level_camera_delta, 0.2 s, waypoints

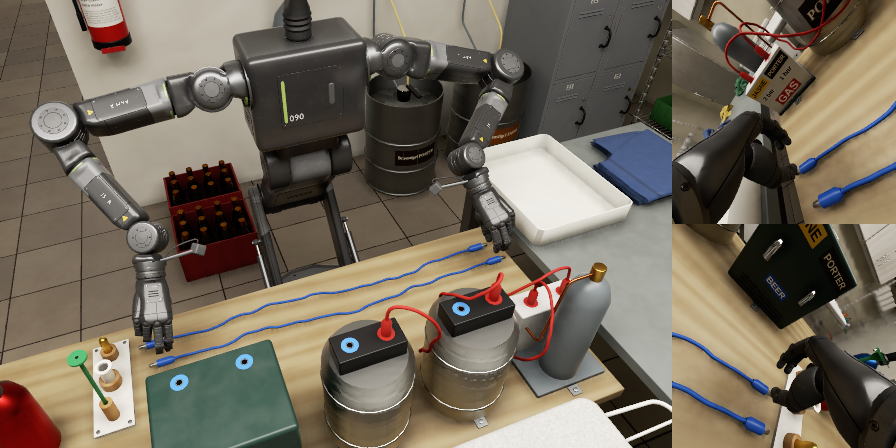R -404 919 671, -18 97 -16, 34 -10 -94, 29, tips 15 25 124, 24 69 125, 6 69 126, -10 40 66, -21 39 59. L 367 922 949, 26 96 -6, -33 14 93, 29, tips 15 -24 125, 23 -69 126, 6 -68 126, -10 -40 66, -21 -39 60. Base. Camera 1002, -2 67 75, 100 3 0

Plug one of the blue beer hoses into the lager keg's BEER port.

R497508496500499502499t500500500i500500500m500500500r500500500l500500500 L503505500501500499500t500500500i500500500m500500500r500500500l500500500 B500500500
